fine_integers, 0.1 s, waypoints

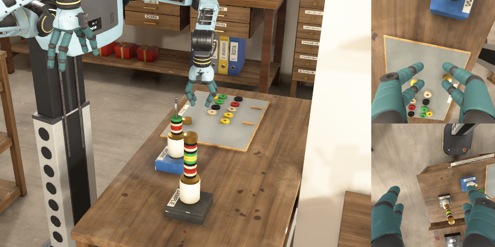R 344 -379 452, 0 0 -100, 0 100 0, 112, tips 19 -66 131, 19 66 131, -19 66 131, -19 -66 131. L 451 110 155, 0 -1 -100, -92 -38 1, 32, tips 19 24 131, 19 -24 131, -19 -24 131, -19 24 131. Base. Camera 1265 -1344 953, -45 76 -47, 85 52 1
34363,-37917,45203,3,-31400,-38,11170,1858,-6589,13114,1857,6577,13118,-1857,6576,13119,-1857,-6575,13119,45070,11031,15467,26059,-17381,59,3199,1887,2395,13145,1857,-2425,13110,-1857,-2434,13102,-1857,2434,13074,0,0,0

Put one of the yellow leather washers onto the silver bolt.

34339,-37911,45193,3,-31409,3,11170,1858,-6583,13117,1857,6567,13123,-1857,6567,13123,-1857,-6567,13123,46904,21502,9467,26134,-17303,-86,3229,1892,2390,13148,1857,-2508,13084,-1857,-2521,13118,-1857,2467,13082,45,-28,-5
